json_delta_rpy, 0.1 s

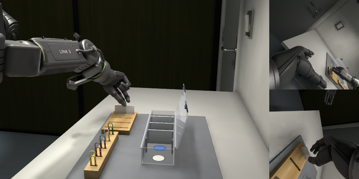R 550 0 58, 57 -5 -82, 8 100 0, 16, tips 12 25 104, 20 53 105, 5 53 105, -8 34 55, -18 33 50. L 400 287 128, 34 -94 -8, -85 -34 41, 81, tips 13 10 103, 18 -89 104, 3 -89 105, -11 -90 102, -24 -88 86. Base. Camera 641 -791 302, -7 97 -25, 100 7 -1

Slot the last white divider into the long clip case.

{"right": {"position": {"x": -0.3, "y": -0.3, "z": -3.8}, "grip": 0.20}}
